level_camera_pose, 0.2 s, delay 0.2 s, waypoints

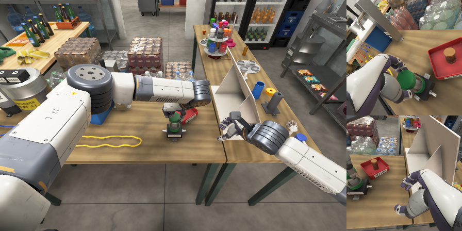R 193 523 388, -47 87 18, 36 1 93, 46, tips 15 16 125, 24 77 125, 6 77 126, -10 40 66, -21 39 60. L 6 543 487, -1 100 0, 83 0 -55, 45, tips 15 -17 124, 23 -77 125, 6 -77 125, -10 -40 60, -21 -40 54. Base. Head 10 48. Camera 663, 0 74 68, 100 0 0
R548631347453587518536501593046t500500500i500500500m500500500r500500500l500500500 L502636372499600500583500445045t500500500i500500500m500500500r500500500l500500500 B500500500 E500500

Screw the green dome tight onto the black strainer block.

R548631347453587517537501593045i500500501r500500499l501500499 L501636372499600500515500401031t500490499i500506500m501504499r500499497l500499498 B500499500 E499500
